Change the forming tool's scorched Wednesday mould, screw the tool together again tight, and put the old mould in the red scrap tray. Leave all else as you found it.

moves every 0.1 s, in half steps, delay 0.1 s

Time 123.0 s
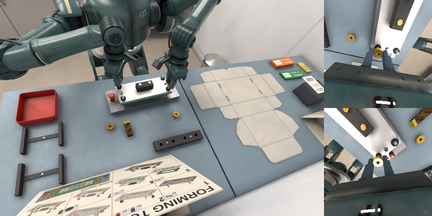C556 R472620357500600500488500401026e402585335 L523620362500600501464499593026e556543424

R500514498498480498500 L500508500498458500500
R500514500500480498500 L500508500500462500500
R500512500500488500500 L500510500500476500500
R500512500 L500510500
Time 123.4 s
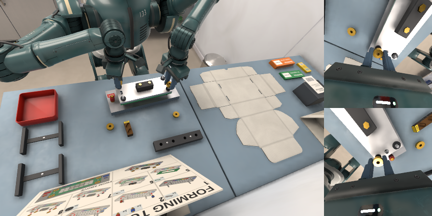C556 R472623357501600500502500400026e402587335 L523621361500600500440500580026e554542425

L500510500
L500508500
hold
hold
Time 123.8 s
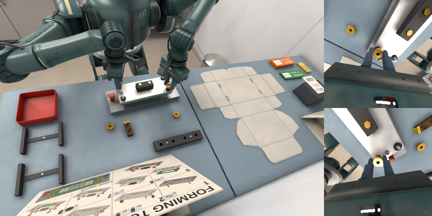C556 R472624357500600500503500400026e402588335 L523623361500600500437500578026e554542424

R500504500500504500500 L500504498500504500500
R500504500500516500500 L500504498500516500500
R500504500502548502500 L500504498500548500500
R500504500502580502500e494486503 L500504498500580500500
R500504500502604502500 L498504498500604500500
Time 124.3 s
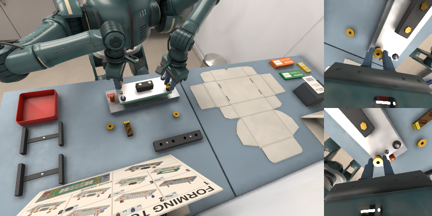C556 R472624357500600500487500401026e402588335 L523623361500600500450500587026e555543424

R500504500502614502500 L498504498502616502500
R500504500504620502500 L498504498502622502500
R500504502504622502500e494480505 L498504498500622502500e525532489
R500504502504624502500 L498504498502622502500
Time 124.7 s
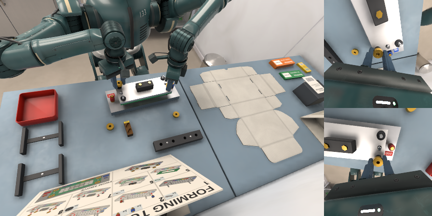C556 R472624357500600499420499440026e400584336 L523623362500600500528500596026e562550422

R500504502504622502500 L498504498502622500500
R500504502504620502500 L498504498500620502500
R500504502502620502500e497478506 L498504498500622502500
R502504502502622502500 L498504498502622500500
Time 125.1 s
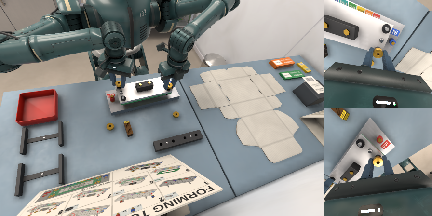C556 R472624357500600499403500525026e399580337 L523623362500600500592500539026e567557420

R502504502504622502500 L498504498502622502500e511528489
R502504502504622502500 L498504498502622502500
R502504502504622502500e497480506 L498504498500624502500
R502504502504620502500 L498504498500622502500
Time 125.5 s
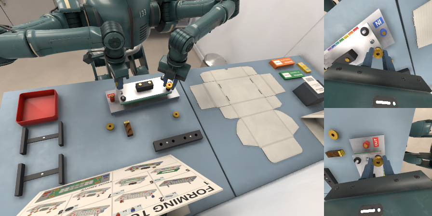C556 R471624357500600499459501591026e398576338 L523623362501600500588500453026e570563419

R502504502504620502500 L498504498502620502500
R502504500504622502500e497478508 L498504498502622502500e507524493
R502504500504622500500 L498504498502622502500
R502504500504624500500 L498504498502624502500
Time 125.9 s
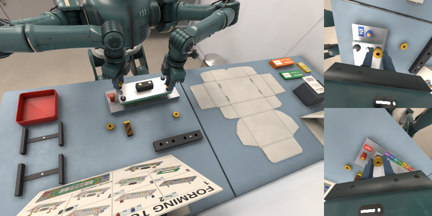C556 R471624357499600499544501590026e398571340 L523623362501600500520499402026e573568417

R502504500504622500500 L498504498502624502500
R502504500504620500500e497476512 L498504498502620500500e503520494
R502504498504622502500 L498504498502622500500
R502504498504622502500 L498504498502622500500
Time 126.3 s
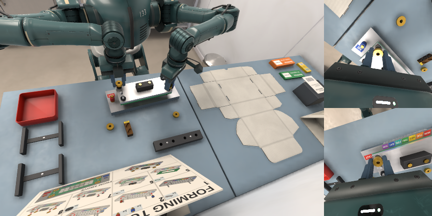C556 R471624357500600499598500522026e397566342 L523623362500600499435499424026e574573416

R500504498504618500500 L498504498502618500500e501518492
R500504498502606502500 L498504498502606500500
R500504498502588502500 L500504498502588500500
R500504500502554502500 L500504498502554500500
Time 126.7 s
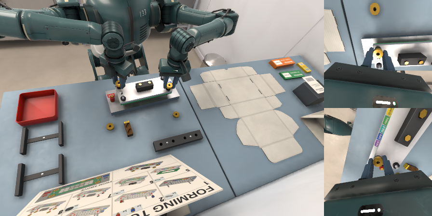C556 R471625357500600500582499442026e397562344 L523623362500600499400500497026e575577415

hold
hold
hold
R498504500502496500510 L500504496500496500510
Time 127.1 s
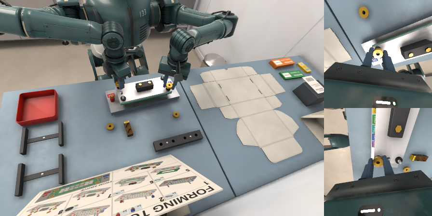C556 R471625357501600499566499425026e397561345 L523623362500600499402500520026e575578415

R498504500502486500500 L500504496500486500500
R498502500500454500500e502506498 L500502500502454498500
R500500500498422500500 L500498502500422498500
R500500500498398500500 L500498500500398500500e494476505
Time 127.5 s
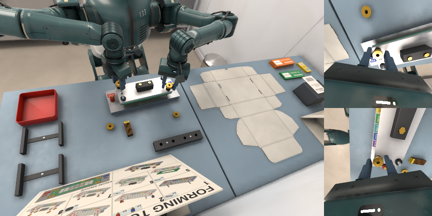C556 R471625357501600500577499436036e396562345 L523624361500600500400500504036e575578415

R500500498498386498500 L500500500500386500500
R500500498498382498500 L500500500500382500500
R500500500498382498500e503520490 L498500500498382500500
R500500500498380498500 L500500500498380500500
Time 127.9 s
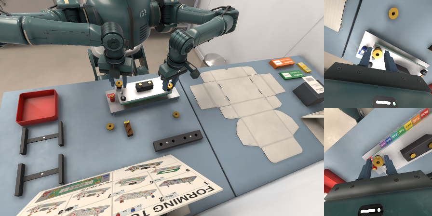C556 R471625357500600500599500512036e397567342 L523624361500600500428500431036e574573416

R500500500500380498500 L500498500500380500500
R500500500500380498500e503520492 L500500500500380500500e491474507
R500500500498380498500 L500500500500380500500
R500500500498380498500 L498500502500380500500
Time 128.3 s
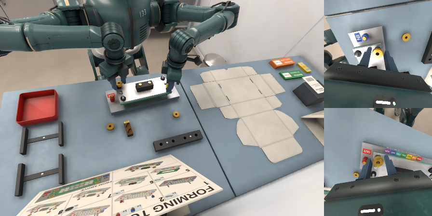C556 R471625357500600501553499585036e397571340 L523624361500600500509500400036e573569417

R500500500498382498500 L500500500500380500500
R500500500498382498500e503516494 L500500500500380498500e489472507
R500500500498380498500 L500498500500380498500
R500500500498380498500 L500498500498380500500
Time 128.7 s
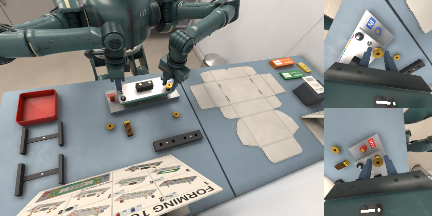C556 R471625357500600500469500595036e398576338 L523624361500600501583500444036e571564418

R500500500500380498500e503518494 L500500500498380500500e485470510
R500500500500380498500 L500500500500382500500
R500500500498380498500 L500500500500382498500
R502500500498382498500e506514495 L500500500500380498500
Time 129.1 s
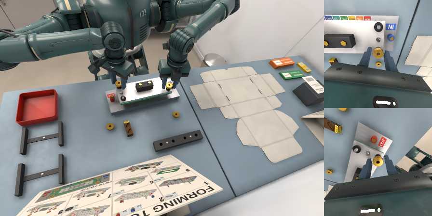C556 R472625357500600500406500535036e399580337 L523623361500600500596500529036e568557420

R500500500498382498500 L500500500500380500500
R500500500498382498500 L500498500500382500500e475466511
R500500500498380498500 L500500500500382500500
R500500500498380500500e507516495 L500500500500382498500
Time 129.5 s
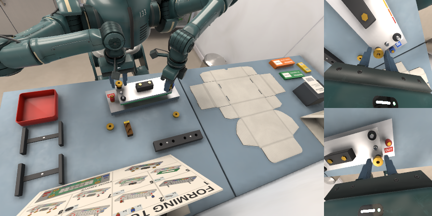C556 R472625357500600500414500449036e400584336 L523623361499600500538500593036e563551422

R502500500498384500500 L500500500500384498500
R502500500500394498500 L500498500498394498500
R500500500500414498479 L500500502498414500479
R498500500498456500500e500500500 L500500502500456500500
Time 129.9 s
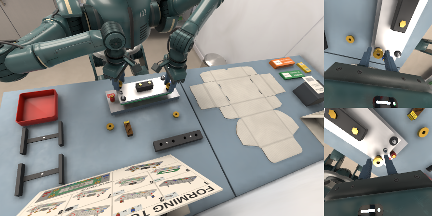C556 R472624357500600500481500402036e401588335 L523623361500600500456500590036e556544423

R500500500500498500500 L500500500500498500500
R500500500500544500500 L500500500500544500500
R500500500500580502500 L500500500502580500500
R500500500502602502500 L500500500502604502500
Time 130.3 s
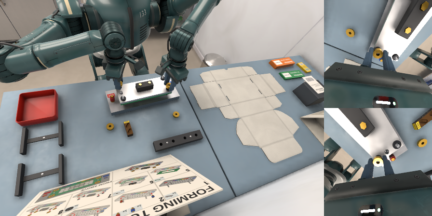C556 R472624357501600500487500401027e401588335 L523623361500600499450500587027e556544424

R500500500502614502500e494480505 L500500500502614502500e529530493
R500500500502618502500 L500500500502618502500
R500500500502620502500 L500500498502620500500
R500500500502620502500e496480504 L500500498502620500500
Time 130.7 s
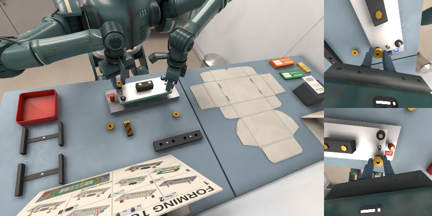C556 R472624357500600499419500441027e400584336 L523623362500600500529500596027e563550422

R502500500502622502500 L500500498500620500500
R502500502502622502500 L500500498500620502500
R502500502502620502500e497478506 L500500498502620502500
R502500502502618502500 L500500496500620500500e511526491
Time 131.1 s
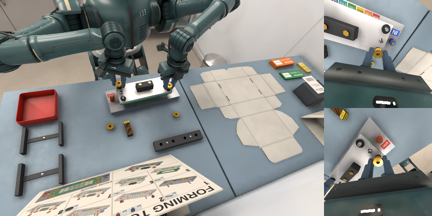C556 R472625357500600499403500526027e399580337 L523623362500600500593500538027e568557420

R502500502504620502500 L500500496500620500500
R502500502504620502500 L500500496500620502500
R502500500504620502500 L498500496500620502500
R502500500504618502500e499478508 L498500496500618502500e507522495
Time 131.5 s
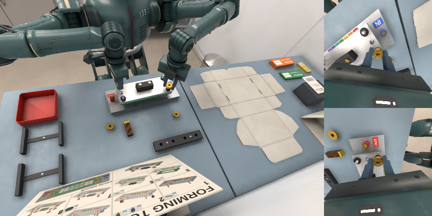C556 R471625357500600499460501591027e398576338 L523623362501600501588500452027e571564418

R504500500504618502500 L498500498500618502500
R504500500504620502500 L498500498500620502500
R504500500504620500500 L498500498502620502500
R504500500502620500500e495476511 L498500498502622502500e505520493
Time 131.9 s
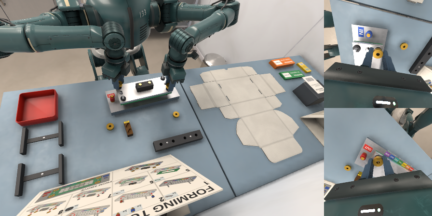C556 R471625357499600500545501589027e398572340 L523624362501600500519499402027e573569417

R504500500502620500500 L498500498502620502500
R504500500502620500500 L498500498502620502500
R504500500502620500500 L498500500502620500500
R504500500502620500500e499472512 L498500500502620500500e501514494
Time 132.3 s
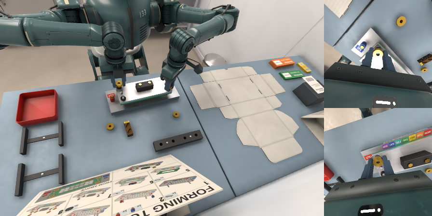C556 R471625357500600500598500521027e397567342 L523624361500600499435500424027e574574416

R504500500502618502500 L500500500502618500500
R502500500502604502500 L500500500502604500500
R502500500502586500500 L500500500502588500500
R502500500502550500500 L500500500500552500500
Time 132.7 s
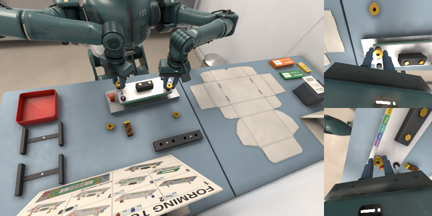C556 R471625357500600499581500441027e397562344 L523624361500600499400500498027e575578415

R502498500502518500500
hold
L500500500500500498500
hold
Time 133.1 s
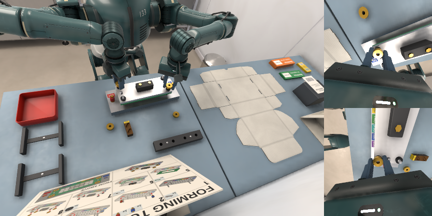C556 R471625357500600499565499424027e397560345 L523624361500600499402500520027e575579415

R502498500502498500510 L500500500500500500510
R502498500502494500500 L500500500500496500509
R500500500500484500500 L500500500500484498500
R500502500500454500500 L500500500500454498500e496486502
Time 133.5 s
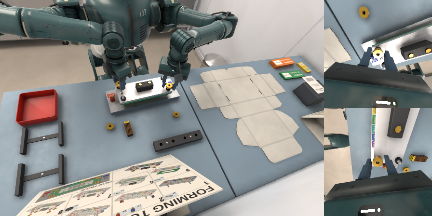C556 R472625357501600500568499427037e397561345 L523624361500600499402500518036e575579415

R500502500500422500500e501514494 L500500500500422500500
R500500500498398500500 L500498500500398500500
R500498500498386498500 L500498500500386500500
R498500500498382498500 L500500500500382500500e494476505
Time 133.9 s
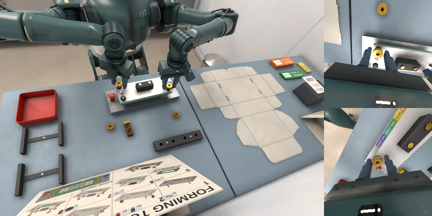C556 R472625357500600500598500479037e397564344 L523623361500600500409500458036e574576415

R500500500498382498500 L500502500500380500500
R500500500498380498500e503520490 L500500500500380500500
R500502500500380498500 L500500500500380500500
R500500500500380498500 L500500500498380500500
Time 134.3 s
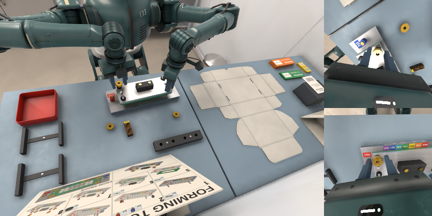C556 R472625357500600500578500562037e398569341 L523624361500600500475500403036e573571416

R500500498498380498500e503518494 L500500500498380498500e493476507
R500500500498382498500 L500500500500382500500
R498500500498382498500 L498500500500382500500
R500500500498380498500 L500500500500380500500e489472507
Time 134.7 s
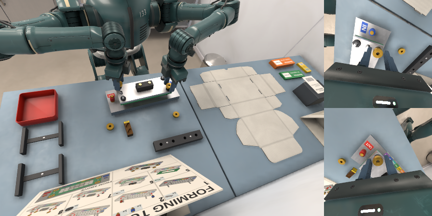C556 R472625357500600500501500600037e398573339 L523624361500600500559500420036e572567417

R500500500498380498500 L500500502500380500500
R500500500500380498500e504516496 L500498500498380500500
R500502500500380498500 L500500500500382498500
R500500500498382498500 L500500500500382498500
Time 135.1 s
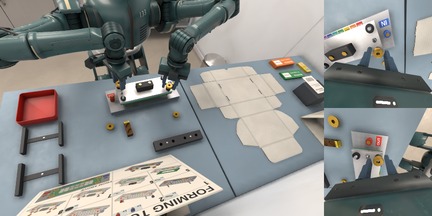C556 R472625357500600500423500564037e399578338 L523624361500600500600500496036e570561419

R500500500498380498500e505516493 L498500500500380500500e481466508
R500500500498382498500 L500500500500380500500
R500500500498382498500 L500500500500380498500
R500502500498380500500e506516495 L500500500500382498500
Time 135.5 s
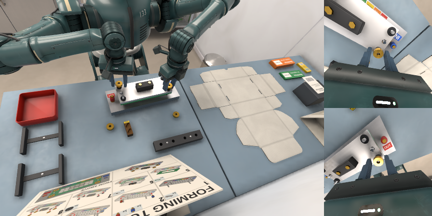C556 R472625357500600500402500480037e400582336 L523624361500600501566500575036e566555421

R500500500498380500500 L500500500498382500500
R500500500500380498500 L500500500498380500500
R500500500500384498500e504516496 L500500500500382500500e467464508
R500500500498394498500 L500500500500394500500
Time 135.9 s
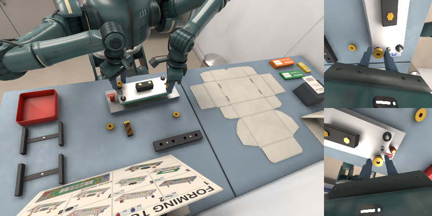C556 R472625357500600500453500412037e401586335 L523624361499600500484500599036e561548422

R500500500498414498478 L500498500500416498479
R500502500500456500500 L500500500500456500500
R500500500500498500500 L500500498500498500500
R500500500500544502500 L500500500500544500500
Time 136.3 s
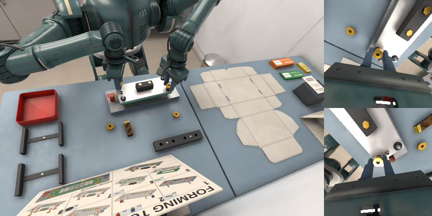C556 R472625357501600500500500400027e401589335 L522623361500600500439500579027e555543424

R500500500500580502500e496484502 L500500500500580500500
R500500500502602502500 L500500500500604502500
R500500500502614502500 L502500500502614500500
R500500500502620502500e494480505 L502500500502618500500
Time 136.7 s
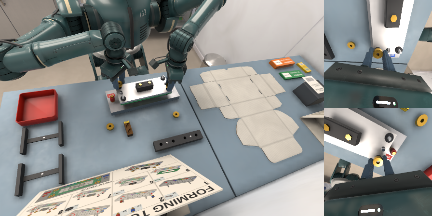C556 R472625357500600499443500418027e401586335 L522624361500600500497500600027e560547423

R500500500502618502500 L502500498502618502500
R500500500502620502500 L502500498502620502500
R500500502502620502500e494480505 L502500498500618500500e517528492
R502500502502620502500 L502500496500620500500
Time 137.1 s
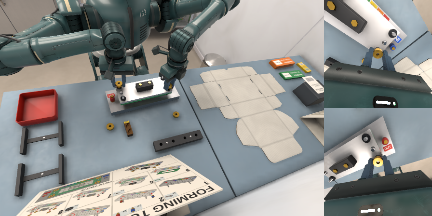C556 R472625357500600499400500493026e400583336 L523624362500600500575500566027e566555421

R502500502502620502500 L500500496500620500500
R502500502502620502500e494480505 L500500496500620500500
R502500502502618502500 L500500496500620500500
R502500502504620502500 L500500496500622502500e509524491
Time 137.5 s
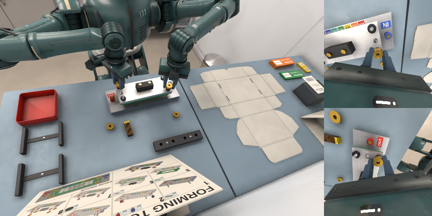C556 R471625357500600499431500573026e399578337 L523624362500600501599500484027e570561419

R502500502504620502500 L498500496500620502500
R504500500502620502500e497474508 L498500496500620502500
R504500500502620502500 L498500496500620502500
R504500500504622500500 L498500496500620502500
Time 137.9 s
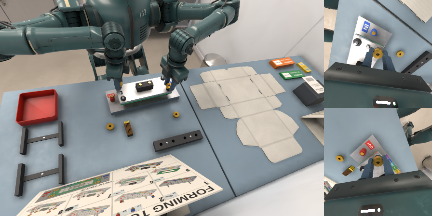C556 R471625357499600499513501599026e398574339 L523624362501600500549500413027e572566418

R504500500504620500500 L498500498502618502500e505520493
R504500500504618500500 L498500498502620502500
R504500500502620500500 L498500498502622502500
R504500500502620500500e497474512 L498500498502620502500e503520494
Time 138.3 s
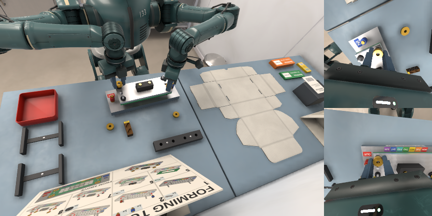C556 R471625357500600500585501552026e398570341 L523624361501600499464500407027e574571417

R504500500502620500500 L498500500502620502500
R504500500504620500500 L498500500502620500500
R502500500504616502500 L498500500502618500500
R502500500502606502500e501474512 L500500500502606500500e499512494
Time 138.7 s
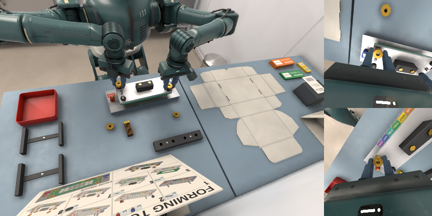C556 R471625357500600500594500467026e397565343 L523624361500600499405500469027e575576416

R502500500500586502500 L500500500502586500500
R502500500500550502500 L500500500502550500500
hold
hold
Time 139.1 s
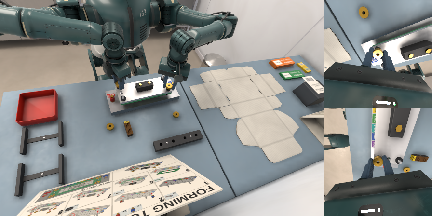C556 R471625357500600500565499424026e397561345 L523624361500600500402500520027e575579415

L502500500500500498500
hold
R502500500500498500510 L502500500500500498510
R502500500500494500500 L502500500500494498500
R502500500500484500500 L500500500500484500500
R500500500500454500500 L498500500500454500500
